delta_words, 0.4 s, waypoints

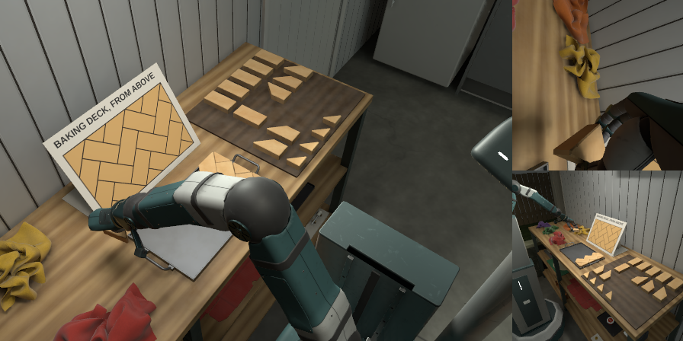R -328 970 645, 1 88 47, -100 -1 3, 39, tips 15 18 124, 21 75 125, 4 70 125. Base. Camera 1114, 2 76 65, 100 -3 0

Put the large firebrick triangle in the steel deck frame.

R right 52 down 70 away 61 tipnear 1 cw 8 close 15t501516497i499490498m500495498 B500500500
